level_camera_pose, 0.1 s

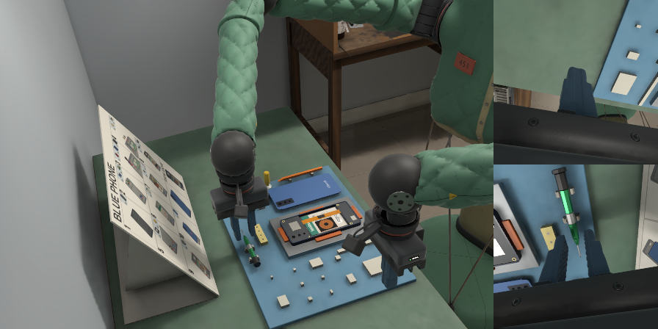R -84 775 800, 0 100 0, -95 0 -32, 22. L 173 701 584, 0 100 0, -31 0 95, 0. Camera 829, -6 60 80, 99 10 0
R479694450500600500405500468022 L543675396500600500469500595000

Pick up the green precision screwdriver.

hold
